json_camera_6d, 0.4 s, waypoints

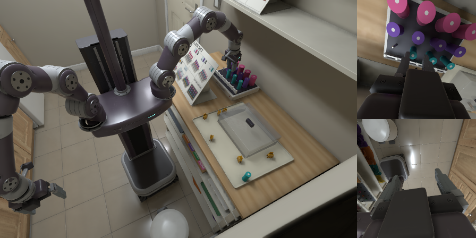R -478 304 649, 0 62 79, -86 41 -31, 94. L 345 -334 1158, 14 54 83, 53 66 -52, 35. Base. Camera 840, 0 -62 -79
{"right": {"position": [-0.478, 0.304, 0.649], "rotation": [0.513, 0.676, -0.530, -0.859, 0.405, -0.314], "gripper": 0.094}, "left": {"position": [0.345, -0.334, 1.158], "rotation": [0.833, -0.519, 0.193, 0.535, 0.665, -0.521], "gripper": 0.035}, "base": [0.000, 0.000, 0.000]}

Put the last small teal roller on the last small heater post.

{"right": {"position": [-0.478, 0.305, 0.649], "rotation": [0.513, 0.676, -0.529, -0.859, 0.405, -0.314], "gripper": 0.094}, "left": {"position": [0.397, -0.224, 1.052], "rotation": [0.949, -0.316, -0.002, 0.253, 0.763, -0.596], "gripper": 0.038}, "base": [0.000, 0.000, 0.000]}
